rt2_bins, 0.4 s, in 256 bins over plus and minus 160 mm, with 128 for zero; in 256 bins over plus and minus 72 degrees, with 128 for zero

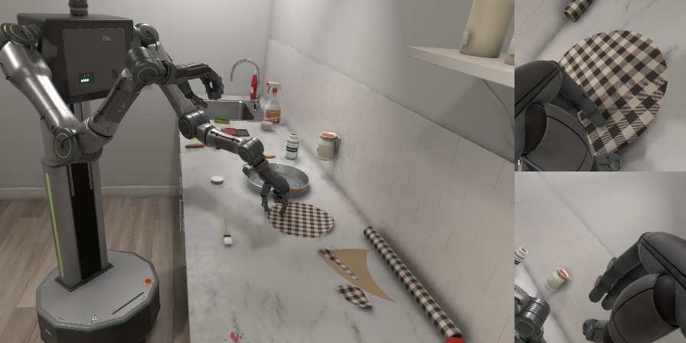R 689 -14 1365, 23 55 -80, 3 82 57, 20, tips 18 37 148, 25 75 149, 5 75 149, -15 75 145, -33 78 130. L 835 225 928, 0 0 -100, -95 -33 0, 21, tips 18 -29 148, 18 -84 150, 7 -51 88, -12 -47 78, -26 -47 71. Camera 1440 -909 1667, -48 78 -42, 83 55 8

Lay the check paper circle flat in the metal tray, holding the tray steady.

0 128 128 128 128 128 128 210 128 128 128 128 128 128 128 128 128 128 128 128 128 128 128 125 127 129 129 125 128 228 128 125 128 128 131 127 128 128 128 128 128 128 128 128 128
